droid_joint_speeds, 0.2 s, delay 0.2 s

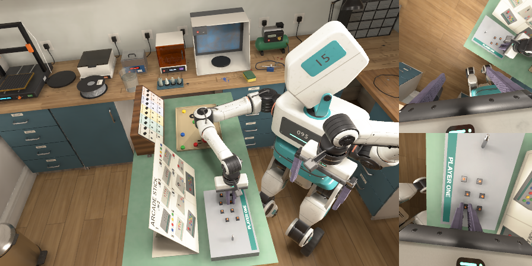R joints 87 31 -85 101 -92 93 19, 449 -111 876, 0 0 -100, 77 -63 0, 13. L joints 157 23 -128 76 -33 104 -141, 405 176 1224, 0 0 -100, 0 -100 0, 128. Torso joints 305. Base. Camera 924 288 1951, -45 -53 -72, -71 70 -7

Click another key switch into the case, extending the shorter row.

[0.05, 0.04, 0.04, 0.05, 0.05, 0.05, 0.04, 0.82, 0.01, 0.00, 0.00, 0.01, 0.00, 0.00, 0.00, 0.00, 0.000, 0.000, 0.000, 0.00]
